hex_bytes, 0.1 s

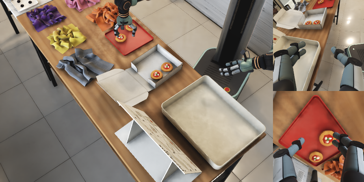R -100 1261 1282, 0 100 -1, -100 1 7, 76, tips 0 -47 145, 12 46 146, -12 46 147. L 426 1178 942, -74 60 31, 56 29 78, 69, tips 0 44 146, 12 -42 146, -12 -43 147. Base. Camera 2133, -2 82 56, 100 3 0

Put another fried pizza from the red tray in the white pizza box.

79488282F8017ED7FF63780080080080080080080080080080080080080080080071C800800800800800800800800800800800800
